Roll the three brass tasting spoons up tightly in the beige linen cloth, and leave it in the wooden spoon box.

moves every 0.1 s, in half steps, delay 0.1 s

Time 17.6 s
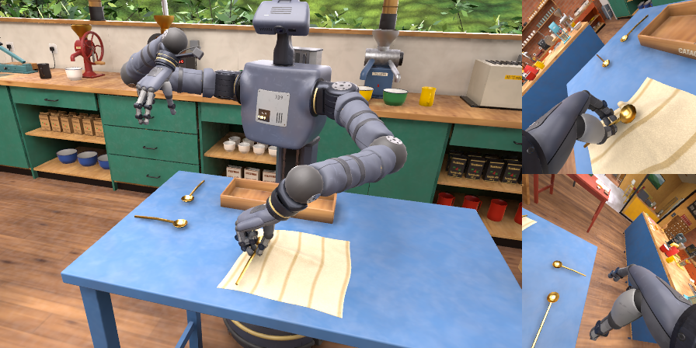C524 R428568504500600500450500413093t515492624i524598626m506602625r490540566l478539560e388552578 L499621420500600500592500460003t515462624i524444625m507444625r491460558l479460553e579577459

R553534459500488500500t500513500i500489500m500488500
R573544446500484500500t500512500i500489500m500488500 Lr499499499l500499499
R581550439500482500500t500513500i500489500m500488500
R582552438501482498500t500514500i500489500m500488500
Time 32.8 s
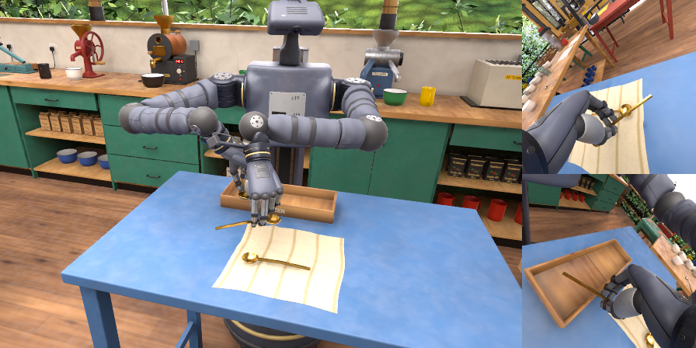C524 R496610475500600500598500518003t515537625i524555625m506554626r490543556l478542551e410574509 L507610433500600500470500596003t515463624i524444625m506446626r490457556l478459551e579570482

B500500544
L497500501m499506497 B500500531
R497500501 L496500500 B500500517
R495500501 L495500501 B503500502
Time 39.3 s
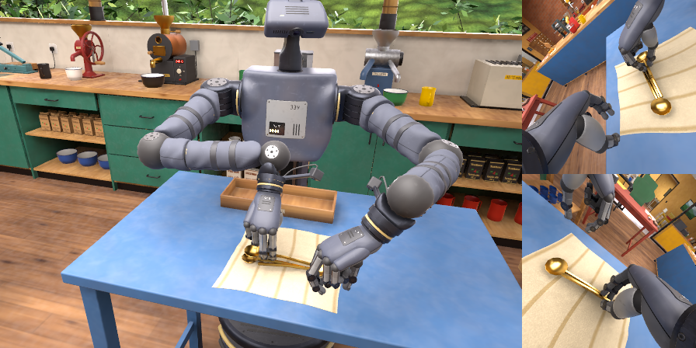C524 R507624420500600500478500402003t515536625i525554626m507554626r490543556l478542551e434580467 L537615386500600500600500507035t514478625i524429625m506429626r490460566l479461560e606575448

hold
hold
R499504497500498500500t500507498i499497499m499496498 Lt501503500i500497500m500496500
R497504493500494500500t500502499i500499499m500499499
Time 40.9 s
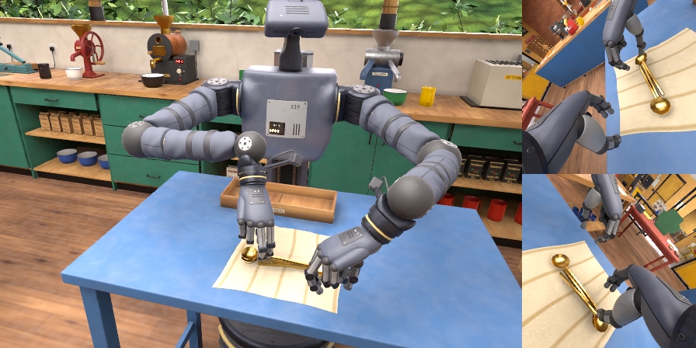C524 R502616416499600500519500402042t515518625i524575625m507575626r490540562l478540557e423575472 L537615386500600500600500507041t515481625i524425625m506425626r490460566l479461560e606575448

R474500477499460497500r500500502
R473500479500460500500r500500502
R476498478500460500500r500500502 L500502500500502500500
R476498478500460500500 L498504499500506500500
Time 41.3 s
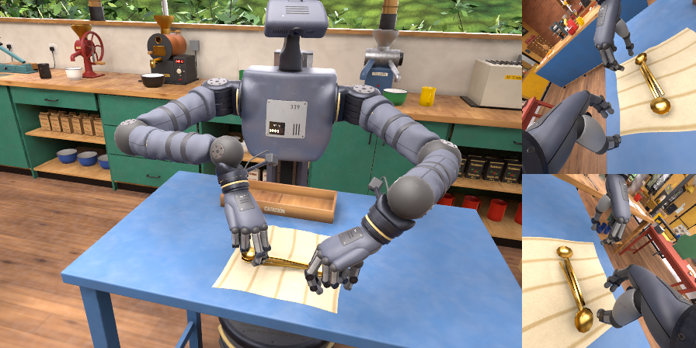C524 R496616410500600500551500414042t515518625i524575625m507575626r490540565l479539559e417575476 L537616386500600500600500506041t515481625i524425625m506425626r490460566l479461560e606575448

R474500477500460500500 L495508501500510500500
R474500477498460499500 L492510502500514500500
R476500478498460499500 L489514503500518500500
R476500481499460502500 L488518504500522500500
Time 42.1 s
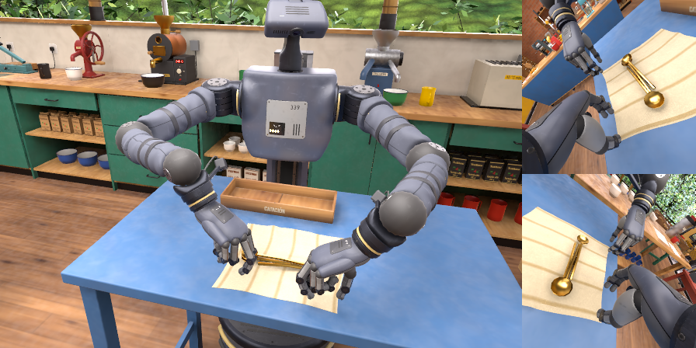C524 R487616402500600500588500453042t515518625i524575625m507575626r490540566l479539559e419577475 L534621387500600500599500483041t515481625i524425625m506425626r490460566l479461560e598576446

R491524492500472500500e518504490 L496510502500512500500
R496530495499482502500 L497506501
R498524499499490502500 L497500501500502500500
R500516500
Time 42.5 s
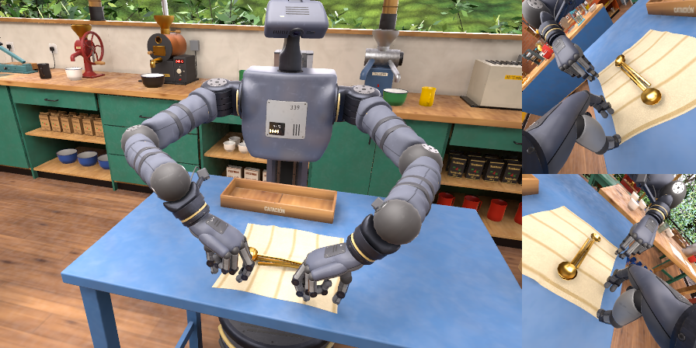C524 R485621400500600500596500473042t515518625i524575625m507575626r490540566l479539559e423578472 L532623387500600500597500474041t515481625i524425625m506425626r490460566l479461560e594577445

hold
R500502500
hold
hold
R499508502500494500500t500506500i500496500m500495500 L502506501500504500500t500495500i500505500m500505500
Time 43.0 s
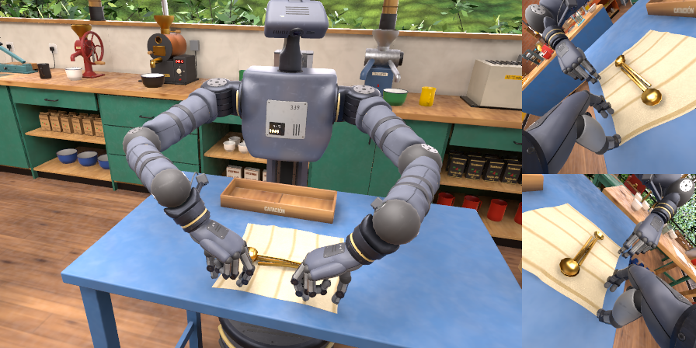C524 R485623400500600500597500475042t515518625i524575625m507575626r490540566l479539559e424579472 L532623387500600500597500474041t515481625i524425625m506425626r490460566l479461560e594577445

R500516504500486500500t500507500i500495500m500494500 L503510502500506500500t500494500
R501522505500482500500i500495500 L505514503500510500500t500494500i500505500m500505500
R501520505500484500500t500506500i500495500m500494500 L505516503500510500500t500495500i500505500m500506500
R505512503500490500500t500506500i500495500m500494500 L504516505500510500500t500495500i500505500m500505500
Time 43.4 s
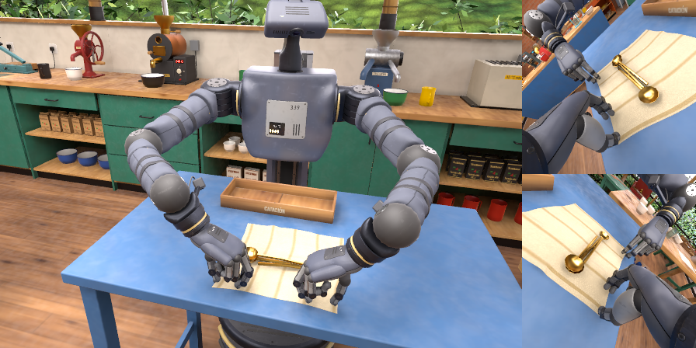C524 R485626401500600500598500483031t515524625i524571626m507570626r490540566l479539559e425581472 L533625388500600500595500470031t515476625i524430625m506429626r490460566l479461560e593578445

Rt500506500i500495500m500494500 L502512504500508500500i500505500m500506500
R505506499t500507499i500494500m500494500 L499506502t500495500i500506500m500506500
R507506497t501508499i500494500m500494500 L496506500t500495500i500506500m500506500
R508506498i500494500m500494500 L495506501t500495500i500506500m500506500
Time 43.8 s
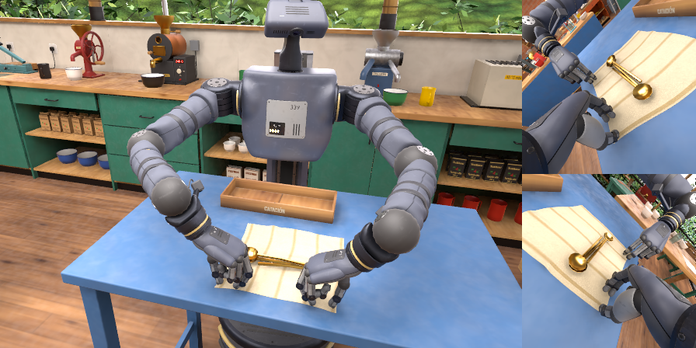C524 R486627401500600500599500487019t515529625i524564626m507562626r490540566l479539559e427581471 L533627389499600500594500465019t515471625i524437626m506437626r490460566l479461560e591579445

R507506500t500505500i500494500m500494500 L495506501t500494500i500506500m500506500
R505506499t500504500i500494500m500494500 L495506501t500494500i500506500m500506500
R505506499t500504500i500494500m500494500 L493506500t500493499i500506499m500506499
R505506499t500505500i500494500m500494500 L495506501t500493499i500506499m500506499
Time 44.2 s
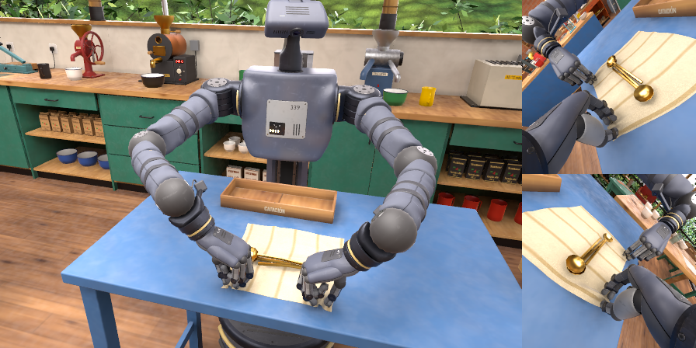C524 R487627401500600500599500487007t515535625i524557626m507556626r490540566l479539559e428581471 L532627389500600500594500465009t515467625i524443626m506443626r490460566l479461560e591579445

Rt500505500i500494500m500494500 L495506501t500493499i500506499m500506499
R503506499t500505500i500494499m500494500 L495506501i500504500m500505500
Rt500507499i500494498 L495506501t500492500i500504500m500506500
Rt500506498i499497499m499497498 L496506500t500499499i499504499m500505499
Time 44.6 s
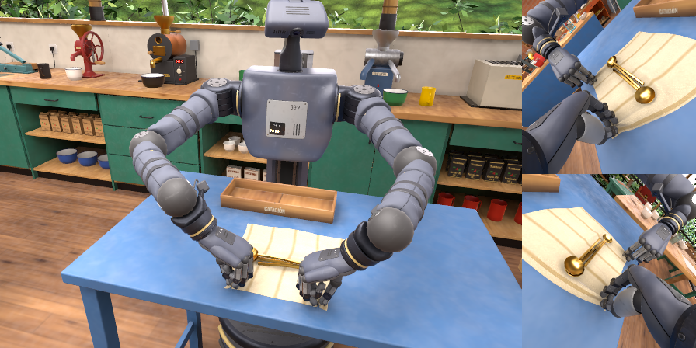C524 R489627401500600500599500487000t515537625i524551626m507550626r490540566l479539559e428581470 L531627390500600500594500465000t515463625i524449625m506448626r490460566l479461560e591579445

R500508500t501512496i498495498m499495497r500500499l500500499 L496506500t500493498i499503499m500503498r500500499
Rt501516495i497494498m499492496r500500497l500500497 Lt501487495i498505498m500506497r500500497l500500498
R500506500t502517494i498492497m499492496l501500497 L498504499t501482495i498506498m499507497l501500497
R499498502r500500497 L499496502r500500497
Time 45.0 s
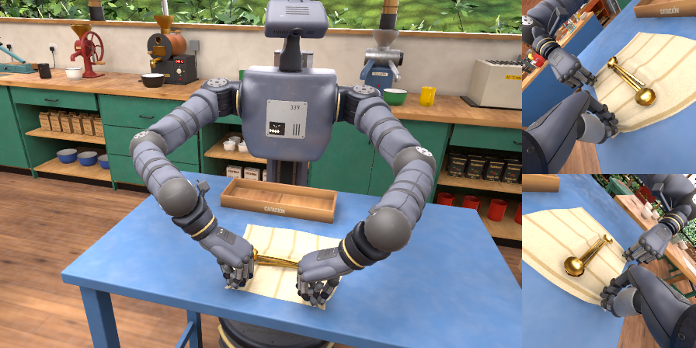C524 R489627401500600500599500487000t515538625i524550626m507550626r490540564l479539558e428581470 L530627390500600500594500465000t515462625i524451625m507451626r490460564l479461559e591579445

R500488504r500500497l501501497 L501486505m499507496r500500497l501499497
R502478508 L503478507t501484494r500500497
R504474509i497494498r500500497 L504474509r500500497l500500498
R503484507r500500497l500500498 Li497508497r500500497l500500498
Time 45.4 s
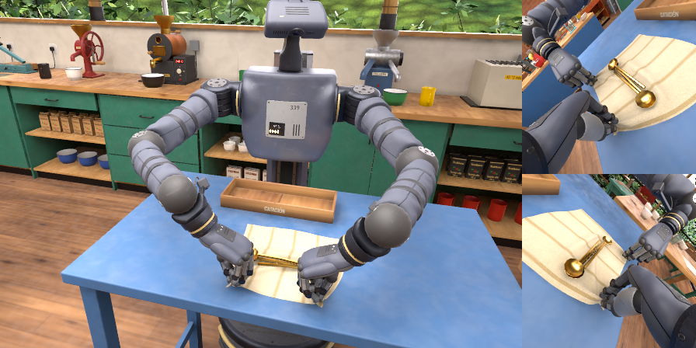C524 R489624402500600500599500487000t515539625i525548625m507550626r490540561l479540554e427580471 L530624391500600500594500465000t515459625i525450626m506454624r491460561l479460555e593578445

Rl500500498 L501494503l500500498
Rr500501497 Lr500499497l500499498
Rl500501498 Ll500499498
hold
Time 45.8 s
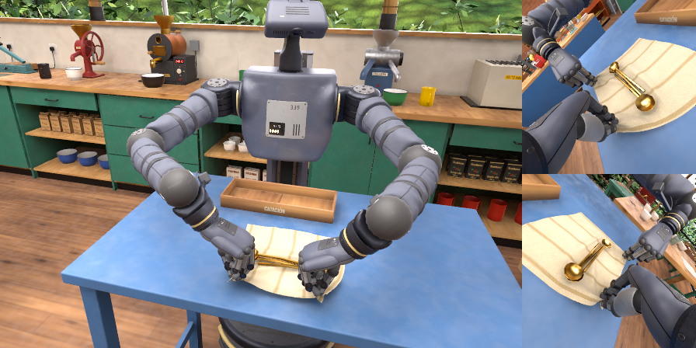C524 R489623402500600500599500487000t515538625i524548625m507550626r490540558l479540552e427580471 L530622391500600500594500465000t515459625i524451625m506454624r491460558l479460553e594578445

R501498503r499501499 Lr499499499l500499499
R500494504496500500500l500501499 L501496503496500500500l500499499
R500490507492500502500r500502499 L502490508490500501500r499499499e530492504
R504480516482500506500l500501500 L506480518482500506500r500498499
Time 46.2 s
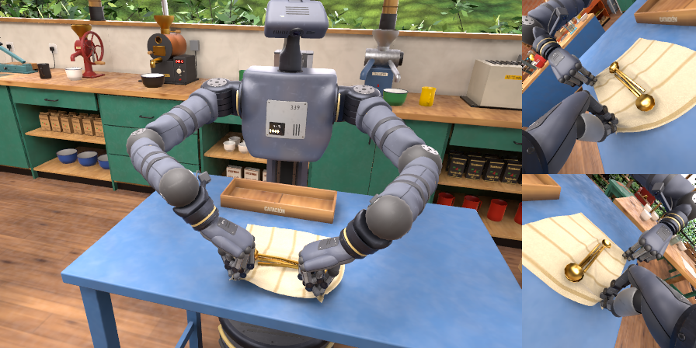C524 R489622403500600499599500487000t515538625i524548625m507550626r490542556l478541551e426580471 L530622391500600499594500465000t515459625i524451625m506454624r490459557l478459552e594578445

R508472526474500508500 L507470527474500508500
R510470537467500508500e452484529 L511468539469500509500
R511472544464500509500e449482534 L513468548466500510500
R512476549463500510500r499500500 L515476553463500510500
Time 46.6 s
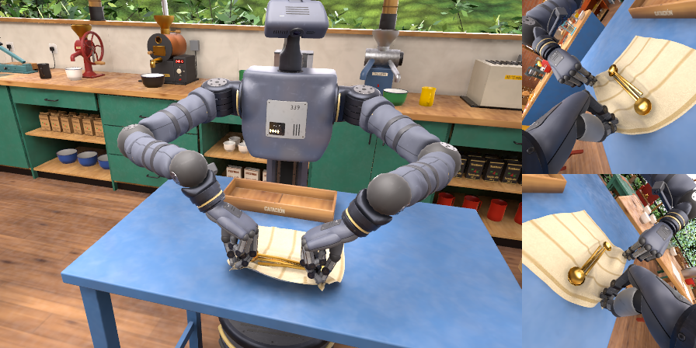C524 R491616408494597478599503486000t515538625i524548625m507550626r490543556l478542551e415576478 L532616397494597478594498465000t515459625i524451625m506454624r490457556l478459551e614577452

R515484553463500510500 L513486555463500510500
R516492554463498510500 L514496558463502510500
R515500556463498510500 L516504559463502510500
R515512553463500510500 L515516556463500510500
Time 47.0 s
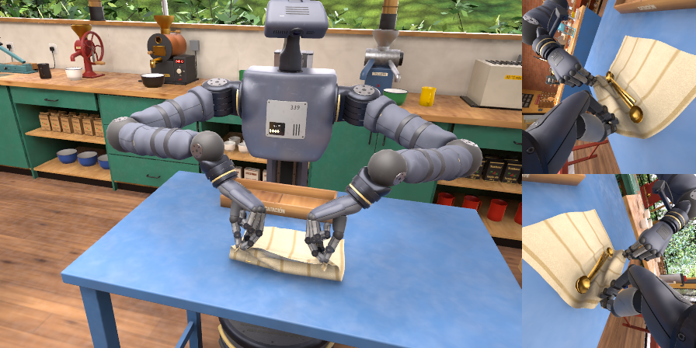C524 R493613417487589455599507485000t514539625i524548625m507550626r490543556l478542551e409576483 L535613406489589455594495466000t515459625i524450625m506454624r490457556l478459551e626579460

R514522550463500508500 L513526552463500510500
R511530539467500508500 L509534543466502510500
R507530527471500508500 L506534532471502508500
R504524516478500505500 L505526519480500506500
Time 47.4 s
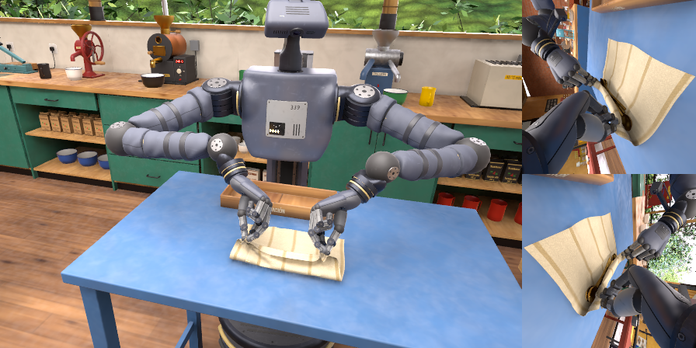C524 R496617427482571432598509483000t514539625i524548625m507550626r490543556l478542551e406584489 L537618417482571432594493468000t515459625i524451625m506454624r490457556l478459551e640583475

R503516511486500503500 L503516511488500504500
R500506504493500503500 L501508505495500501500
R500502500
hold
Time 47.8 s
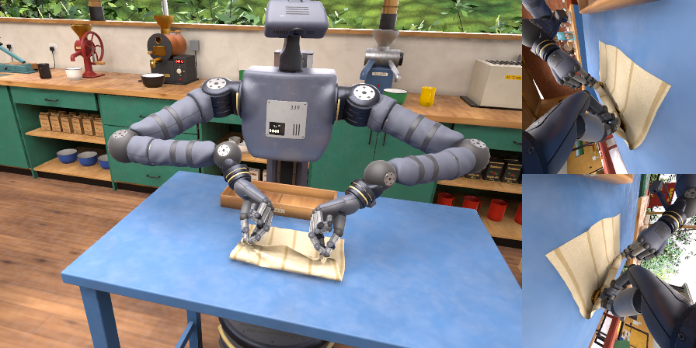C524 R496620429480564426598510482000t514539625i524548625m507550626r490543556l478542551e406587490 L538621419480564426595493468000t515459625i524451625m506454624r490457556l478459551e642584478

hold
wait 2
R498498503t502516495 L504500500i497507497
R494498506t501508497i500501500m500500498r500499502l500499501 L509500501t501494498i499500500m500496501r500501502l500500501
R493498512t501492499i501515501m500514499r500498506l501499503 L511498505t500510500i500486501m501482502r500501504l501501503
